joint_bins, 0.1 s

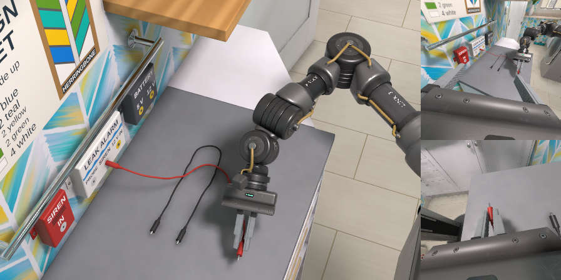R joints 95 45 -94 119 -38 20 -103, 449 -73 926, -11 78 -62, 99 14 0, 11. L joints 73 60 -26 115 -64 22 -97, 516 245 1156, 41 -86 -30, -91 -37 -20, 110. Torso joints 607. Camera 254 537 2020, 26 -60 -76, -93 -38 -2

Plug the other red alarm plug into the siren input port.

131 125 131 129 127 116 143 0 128 128 128 128 128 128 128 255 128
